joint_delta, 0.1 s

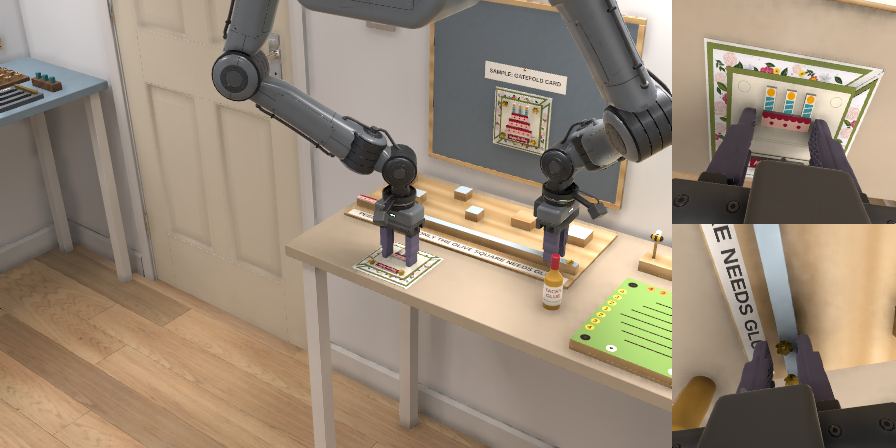R joints 3 35 -48 88 -44 -53 0, 273 -209 44, 1 0 -100, 100 2 1, 25. L joints -15 20 -59 89 8 -64 54, 119 67 19, 0 0 -100, 0 -100 0, 51. Torso joints 772. Base. Camera -1145 -850 963, 66 57 -48, 64 -77 -4

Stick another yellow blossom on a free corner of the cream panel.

R499501501501499499501489 L500498500496500502500506
